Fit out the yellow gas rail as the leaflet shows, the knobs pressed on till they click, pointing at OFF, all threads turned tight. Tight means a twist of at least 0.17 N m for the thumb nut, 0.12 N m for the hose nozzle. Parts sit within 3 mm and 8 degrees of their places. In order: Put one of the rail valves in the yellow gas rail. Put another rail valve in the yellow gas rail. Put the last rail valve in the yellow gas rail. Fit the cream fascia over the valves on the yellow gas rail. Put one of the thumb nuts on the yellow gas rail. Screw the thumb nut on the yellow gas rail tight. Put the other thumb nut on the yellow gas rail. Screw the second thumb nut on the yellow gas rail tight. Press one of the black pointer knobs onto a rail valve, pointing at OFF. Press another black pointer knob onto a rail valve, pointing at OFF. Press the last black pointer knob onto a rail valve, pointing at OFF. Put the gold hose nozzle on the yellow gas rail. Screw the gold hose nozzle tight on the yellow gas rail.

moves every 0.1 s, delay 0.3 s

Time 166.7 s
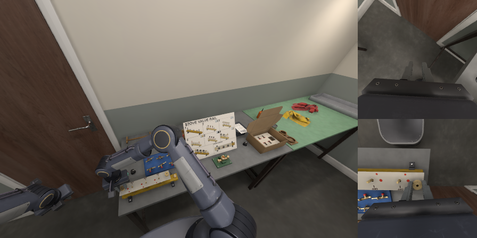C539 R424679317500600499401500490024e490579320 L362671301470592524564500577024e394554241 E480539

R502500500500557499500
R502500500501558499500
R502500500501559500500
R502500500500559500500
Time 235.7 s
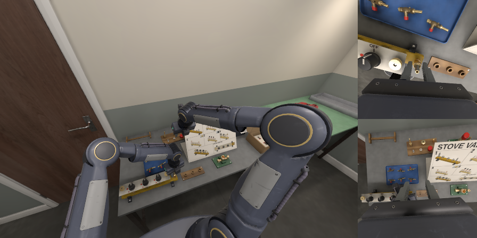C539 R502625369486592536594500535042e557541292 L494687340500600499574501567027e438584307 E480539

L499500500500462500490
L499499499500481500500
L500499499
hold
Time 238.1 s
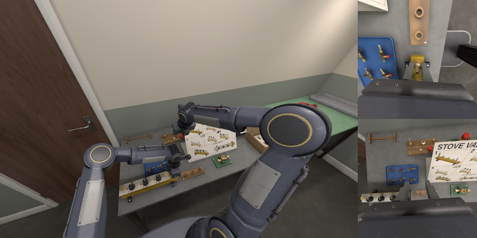C539 R502625369486592536594500535042e557541292 L494687340500600500505500400020e428598311 E480539

L500500499500556499500
L500500499500556500500e496509501
L500500499501556500500
L500500499501557500500e496509501
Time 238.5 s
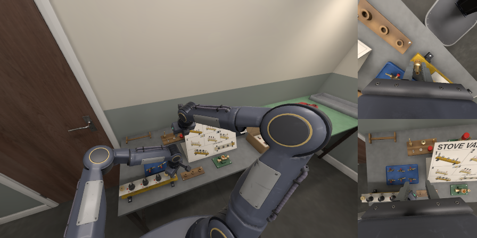C539 R502625369486592536594500535042e557541292 L494687340500600500421500438020e426601311 E480539

L500500499500557500500
L500500499500556500500e497510501
L500500499500543500500
L500499499500521499500
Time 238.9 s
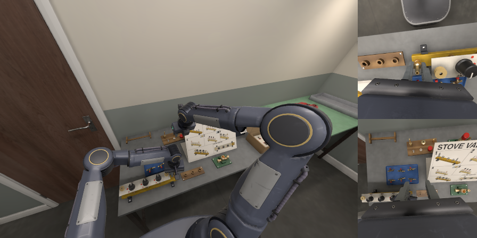C539 R502626369486592536594500535042e557541292 L494688340500600500402500519020e425605311 E480539

hold
L500499499500500500500
hold
L500499499500500500508
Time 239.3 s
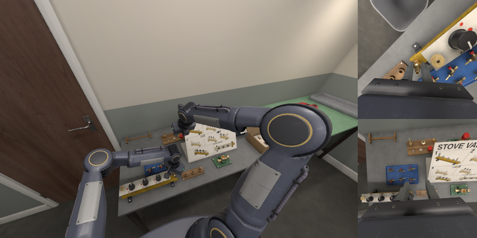C539 R502625369486592536594500535042e557541292 L494688340500600500411500546020e424607311 E480539

hold
hold
hold
hold
hold
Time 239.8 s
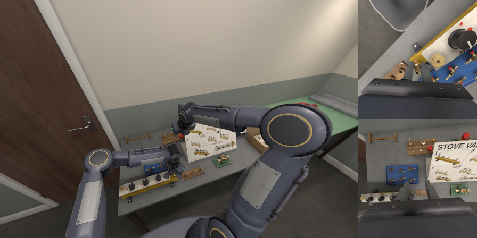C539 R502625369486592536594500535042e557541292 L494688340500600500411500546024e424607311 E480539

L499500499500487500500
L499500499500463500500
L500499499500448500500e503495500
L500499499501442500500
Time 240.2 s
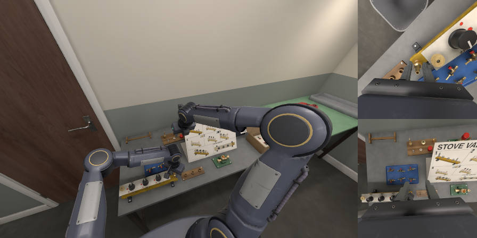C539 R502625369486592536594500535042e557541292 L494688340500600500405500532028e424606311 E480539

L499500499500441500500e502493499
L499499499500442500500e504495500
L500499499500441500500
L500499499500442500500
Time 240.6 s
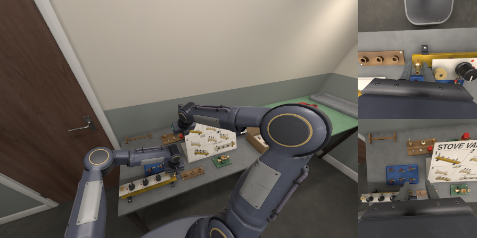C539 R502625369486592536594500535042e557541292 L494688340500600500414500450028e426603311 E480539

L500499499500442500500e504492499
L499499499500441500500
L499499499500441500500e505492499
L500499499500441500500
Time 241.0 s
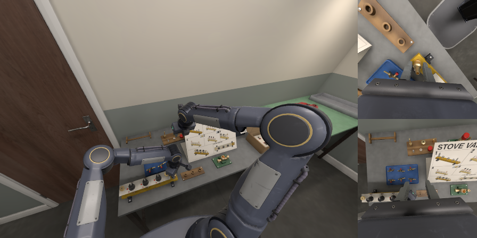C539 R502625369486592536594500535042e557541292 L494688340500600500472500404028e428599311 E480539

L500500499500442500500e506492499
L500499499500443500500
L499499499500442500500
L500499498500442500500e507491498
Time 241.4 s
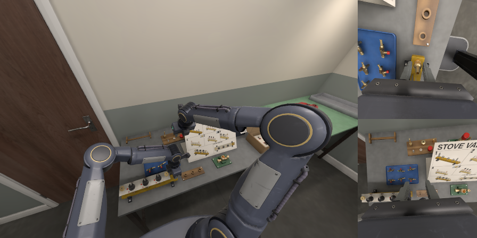C539 R502626369486592536594500535042e557541292 L494688341500600500556500417028e430595310 E480539

L500499498500441500500
L499499499500442500500
L499499499500441500500e509490497
L500499499500442500500
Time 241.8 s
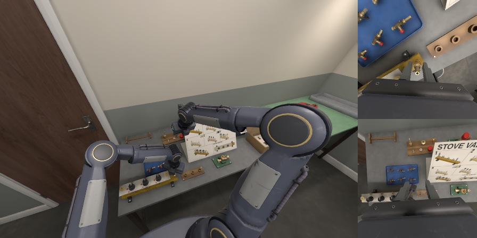C539 R502625369486592536594500535042e557541292 L494688340500600500600500501028e433590309 E480539

L500500499500442500500
L500499499500441500500e511488496
L500499499501441500500
L499499499500442500500e512489495
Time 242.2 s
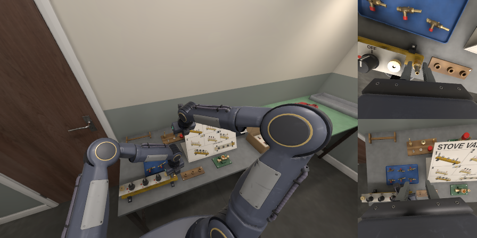C539 R502625369486592536594500535042e557541292 L494688340500600499572501569028e438585307 E480539

L499499499500456500489
L499499499500479500500
hold
hold
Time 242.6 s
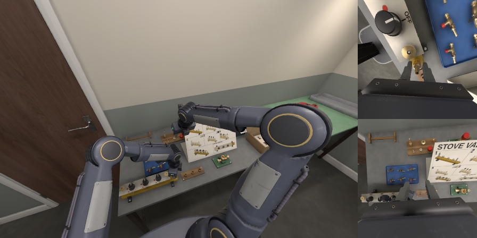C539 R502625369486592536594500535042e557541292 L494687341500600500497501600028e443580305 E480539

L500500499501500500500
hold
L500500499500513500500
L500500499500536500500e488510505
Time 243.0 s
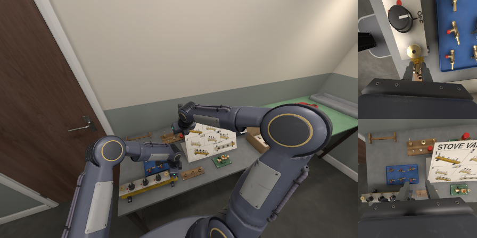C539 R502625369486592536594500535042e557541292 L494687340500600500495500600020e444579305 E480539

L500500499500553500500
L500500499500558500500
L500500499500557499500e486514505
L500500499500558499500
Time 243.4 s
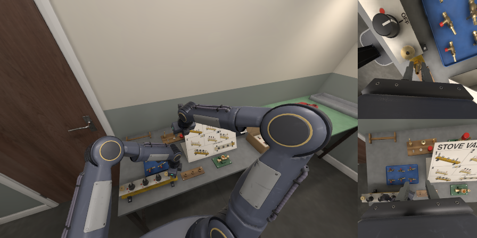C539 R502625369486592536594500535042e557541292 L494688340500600500541501591020e440583306 E480539

L500500499500559500500e488515505
L500500499500559500500
L500500499500558500500
L500500499500558500500e491513503
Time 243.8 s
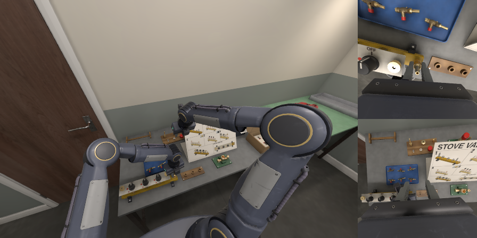C539 R502625369486592536594500535042e557541292 L494688340500600500596500529020e435588308 E480539

L500500499500558500500
L500500499500558500500
L500500499500559500500e492513503
L500500499500557500500
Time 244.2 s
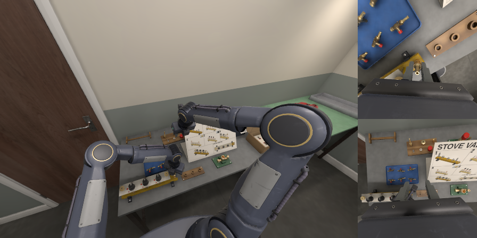C539 R502625369486592536594500535042e557541292 L494688340499600500577500436020e432593310 E480539

L500500499500557500500
L500500499500558500500e492512501
L500500499500559500500
L500500500500558500500
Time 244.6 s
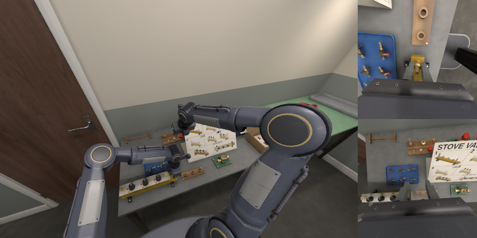C539 R502626369486592536594500535042e557541292 L494688340499600500512500401020e429598311 E480539

L500500500500558500500e495510501
L500500500500559500500
L500500500500558500500e495510501
L500500500500558500500
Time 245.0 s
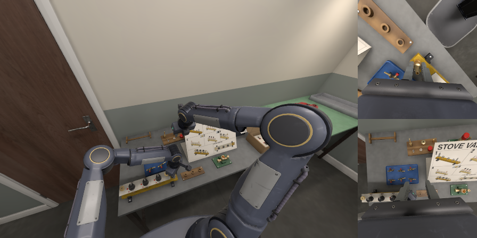C539 R502625369486592536594500535042e557541292 L494688340500600500431500427020e427602311 E480539

L500500500500559499500e497509501
L500500500500558499500
L500500500500545500500e496507500
L500500500500522500500
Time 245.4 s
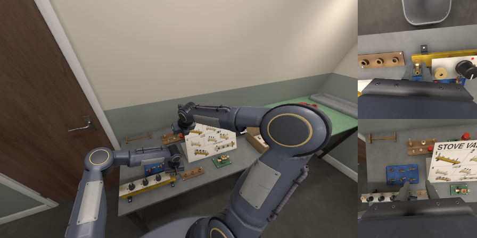C539 R502625369486592536594500535042e557541292 L494688340500600500401500517020e425605311 E480539

hold
hold
L500499499500500500500
hold
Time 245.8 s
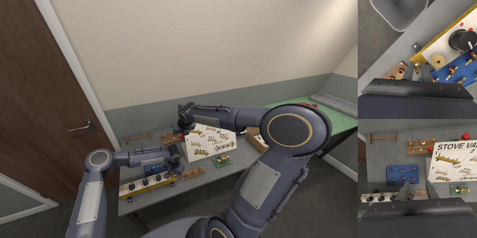C539 R502625369486592536594500535042e557541292 L494688340500600500411500546020e424607312 E480539

hold
hold
L500499499500500500508
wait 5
L499500499500498500500
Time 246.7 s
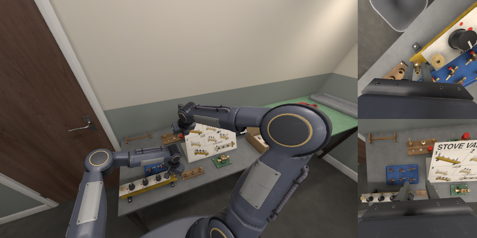C539 R502625369486592536594500535042e557541292 L494688340500600500411500546028e424607312 E480539

L499500499501480500500
L500500499501457500500e500495499
L500499499500445500500
L500499500500442500500e501494499
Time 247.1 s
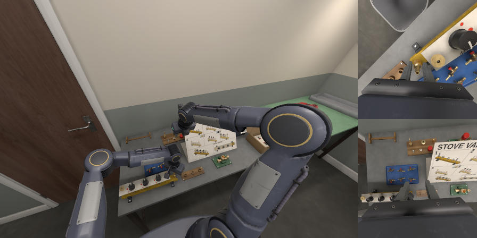C539 R502625369486592536594500535042e557541292 L494688340500600500404500527028e425606311 E480539

L500499500501441500500
L499500498500442500500
L500499498500442500500e503493499
L499499499500441500500
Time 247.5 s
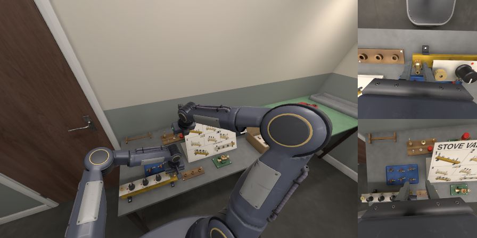C539 R502625369486592536594500535042e557541292 L494688340500600500417500444028e426603311 E480539

L500499499500442500500e503493499
L500499499500443500500
L500499499500442500500e505492499
L499499499500441500500
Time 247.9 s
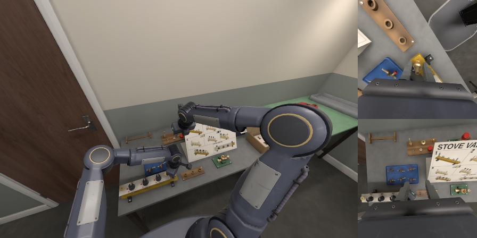C539 R502625369486592536594500535042e557541292 L494688340500600500479500402028e428600311 E480539

L499499499500441500500
L500499499500443500500e506492499
L500499499500442500500
L499500499500441500500
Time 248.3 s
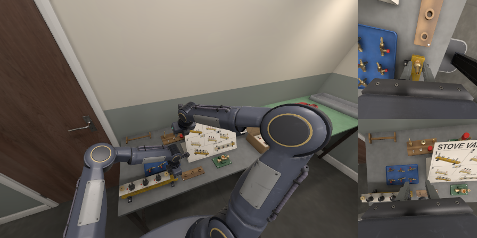C539 R502625369486592536594500535042e557541292 L494688340499600500570500428028e430595310 E480539

L499499499500441500500e508490498
L500499499500441500500
L500500499500442500500e508490497
L500499499500443500500
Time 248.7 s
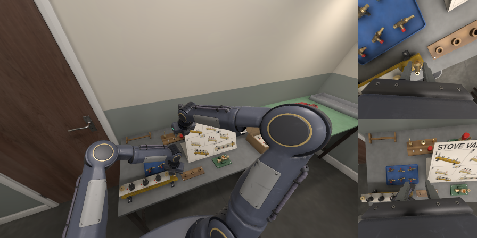C539 R502626369486592536594500535042e557541292 L494688340500600500600500496028e433591309 E480539

L499499499500441500500e510488496
L500499499500441500500
L500499498500441500500e512489496
L500499499501443500489
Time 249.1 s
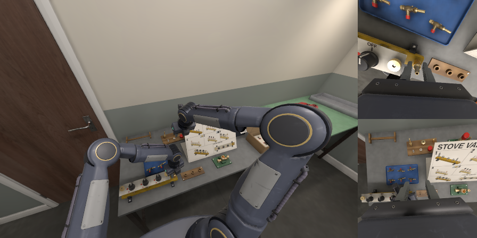C539 R502625369486592536594500535042e557541292 L494688341500600499567501574028e438586308 E480539

L499500499500462500500
L500499499500485500500
L499499499
hold
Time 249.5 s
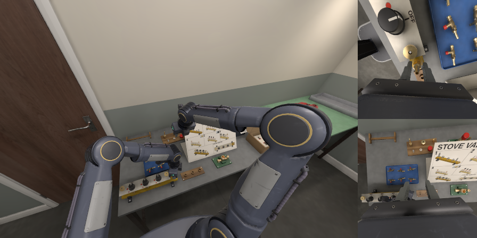C539 R502626369486592536594500535042e557541292 L494688340500600500498500600028e443581306 E480539

hold
L499499499500502500500
L499499499500520500500e493506503
L499499499500543500500
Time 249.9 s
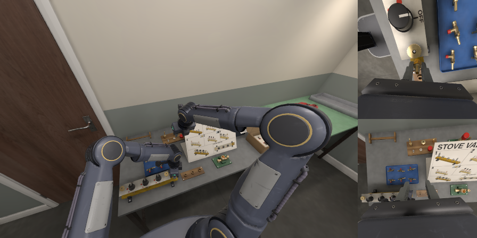C539 R502626369486592536594500535042e557541292 L494688340500600499495501600020e443581306 E480539

L499499499500555500500e485513505
L499499499500558500500
L499499500500559500500
L499499500500558500500e488513504
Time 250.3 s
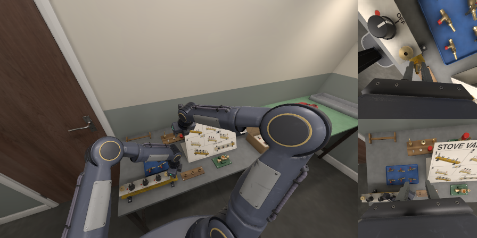C539 R502626369486592536594500535042e557541292 L494688340500600499555501583020e439584307 E480539

L499499500500557500500
L499499500500557499500e489514504
L500499500500558499500
L500499500501558500500e492513503
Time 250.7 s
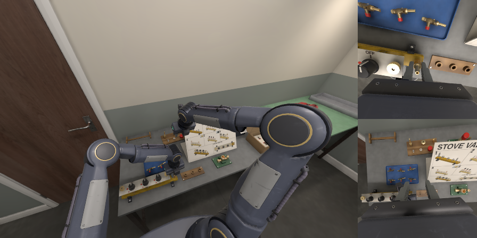C539 R502625369486592536594500535042e557541292 L494688340499600499599501511020e435589309 E480539

L500499500501559500500
L500499500500558500500
L500499500500558500500e493511502
L500499500500558499500
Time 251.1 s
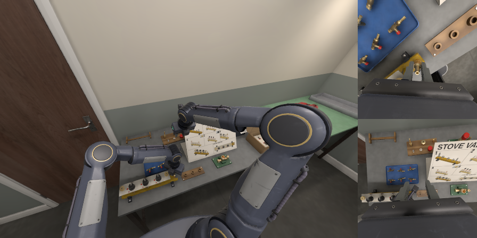C539 R502625369486592536594500535042e557541292 L494688340499600500572500431020e431595310 E480539

L500499500500558499500
L500499500501558500500e493511501
L500499500501559500500
L500499499500558500500
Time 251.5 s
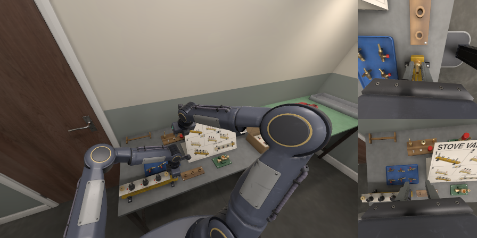C539 R502626369486592536594500535042e557541292 L493688340499600500494500400020e428599311 E480539

L500499499500559500500e496509501
L500499499500559499500
L500499499500559499500
L500499499500559500500e496510501
